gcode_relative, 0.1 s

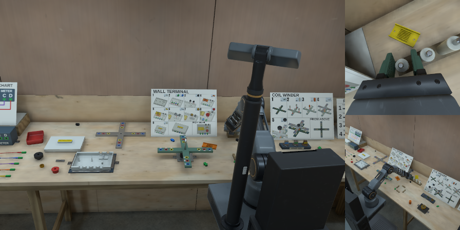R 714 -110 45, 72 -29 -63, -37 -93 0, 38. Base. Camera -862 573 978, 88 -16 -45, -17 -99 4

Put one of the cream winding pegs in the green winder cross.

G91 G1 X0.0 Y0.0 Z0.0 A0.0 B0.0 C0.0 S14.4
